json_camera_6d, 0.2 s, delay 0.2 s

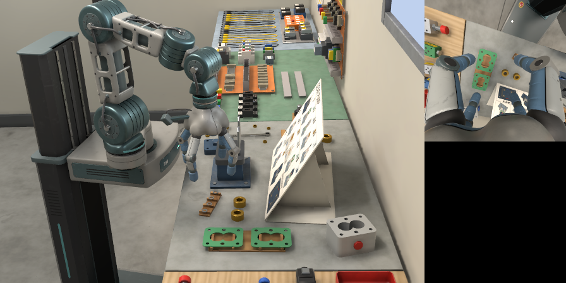R -9 53 1459, 5 89 45, 53 -40 74, 112, tips 0 -67 159, 64 0 159, 0 64 159, -64 0 159. Base. Camera 1713, -5 -90 -44
{"arm": {"position": [-0.009, 0.053, 1.459], "rotation": [-0.844, -0.204, 0.495, 0.533, -0.403, 0.743], "gripper": 0.112, "thumb": [0.000, -0.067, 0.159], "index": [0.064, 0.000, 0.159], "middle": [0.000, 0.064, 0.159], "ring": [-0.064, 0.000, 0.159]}, "base": [0.000, 0.000, 0.000]}

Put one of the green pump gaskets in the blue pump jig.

{"arm": {"position": [0.015, 0.161, 1.486], "rotation": [-0.704, -0.280, 0.653, 0.708, -0.346, 0.615], "gripper": 0.134, "thumb": [0.000, -0.077, 0.157], "index": [0.076, 0.000, 0.157], "middle": [0.000, 0.076, 0.157], "ring": [-0.076, 0.000, 0.157]}, "base": [0.000, 0.000, 0.000]}
